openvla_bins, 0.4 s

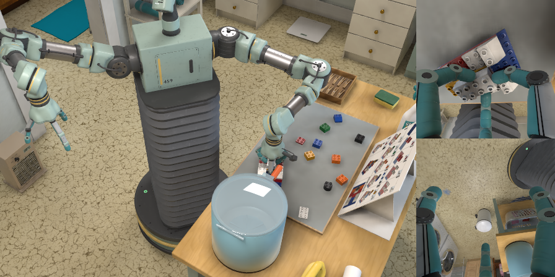R -512 -13 1516, 2 68 73, 96 -21 18, 142, tips 0 -82 147, 71 41 147, -71 41 147. L 243 104 1775, 4 65 76, -16 76 -63, 31, tips 0 19 132, 23 -12 131, -22 -12 131. Base. Camera 1426, -1 -69 -73

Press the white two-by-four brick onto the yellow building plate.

128 128 128 128 128 128 255 128 128 128 128 128 128 128 128 128 128 119 118 128 128 128 67 128 131 129 140 124 132 117 126 131 128 128 128
